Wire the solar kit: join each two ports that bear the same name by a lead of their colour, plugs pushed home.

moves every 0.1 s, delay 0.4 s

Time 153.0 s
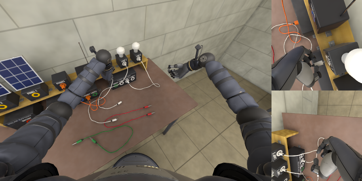C552 R552615385406525522531591527007t517531606i518563608m507544574r490540566l479539560e607590288 L459623388535565568560429537000t518462605i518441608m506455563r490457556l478459551e419599302 E500553

L497498508
L497498509
L498498509500500500500
L497497510
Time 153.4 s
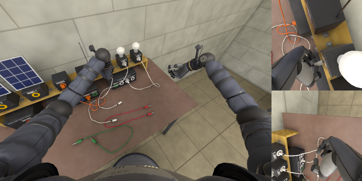C552 R552615385406525522531591527007t517531606i518563608m507544574r490540566l479539560e607590289 L458623391535565568560429537000t517462605i518441607m506455563r490457556l478459551e420598303 E500553

L496496511
hold
hold
L499498504
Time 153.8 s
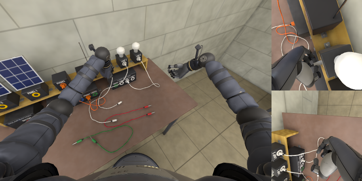C552 R552615385406525522531591527007t517531606i518563608m507544574r490540566l479539560e607590289 L457623392534566567560429538000t517462604i518441607m506455563r490457556l478459551e420597304 E500553

L501500498500500500500
L502500497
hold
L499498505
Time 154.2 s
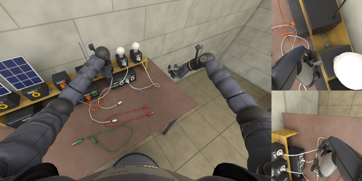C552 R551615385406525522531591527007t517531606i518563608m507544574r490540566l479539560e606590289 L457623393534566567559429539000t516461603i518440608m506455563r490457556l478459551e420597305 E500553

L497497510t502486492i503516491
L498498506t501495498i501506498
L500500501t501501501i500501500
L500501500t501503501i500499500
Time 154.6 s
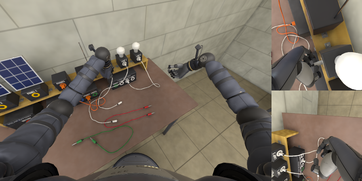C552 R552615384406525522531591527007t517531606i518563608m507544574r490540566l479539560e607590288 L457623391534566567559429539000t517462604i518441608m506455563r490457556l478459551e421597303 E500553

L500500500t501504501i500499499
Lt501503501
Lt500501500
Lt500500499
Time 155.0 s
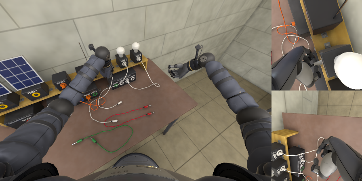C552 R552615385406525522531591527007t517531606i518563608m507544574r490540566l479539560e607590289 L457623392534566567559429539001t517463605i518439608m506455563r490457556l478459551e420597303 E500553

L499499499
R498500499500497500500 L498492496500501501500
R496500497499493500500 L496484490499503502500e490495500
R493500496498489500500 L498481482498508503500e486495499
